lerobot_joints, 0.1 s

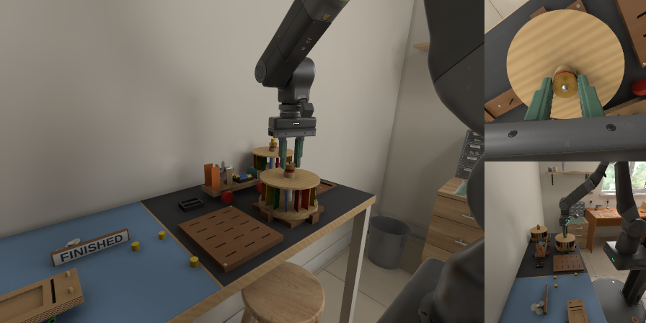R joints 10 34 95 0 52 -164, 491 -143 936, 0 0 -100, 43 90 -1, 29. Torso joints 458. Base. Camera 93 339 1117, 75 -60 -28, -63 -78 0
{"j1.pos": 9.9, "j2.pos": 33.9, "j3.pos": 94.6, "j4.pos": -0.4, "j5.pos": 51.6, "j6.pos": -164.4, "grip.pos": 26, "t1.pos": 458.0, "forward.pos": 0.0, "left.pos": 0.0, "turn_left.pos": 0.0}

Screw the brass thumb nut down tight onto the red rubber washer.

{"j1.pos": 9.9, "j2.pos": 34.0, "j3.pos": 94.7, "j4.pos": -0.3, "j5.pos": 51.5, "j6.pos": -151.4, "grip.pos": 0, "t1.pos": 457.8, "forward.pos": -0.1, "left.pos": -0.1, "turn_left.pos": 0.0}
